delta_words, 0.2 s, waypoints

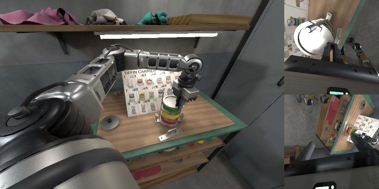R 309 86 -162, -26 85 46, -66 -50 55, 110. L 183 321 351, 0 100 1, 32 0 -95, 9. Base. Head 49 35. Camera 1353, 0 58 81, 100 0 0

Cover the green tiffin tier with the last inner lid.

R right 0 tipaway 0 L right 0 tipaway 0 open 6 B500500500 E500500
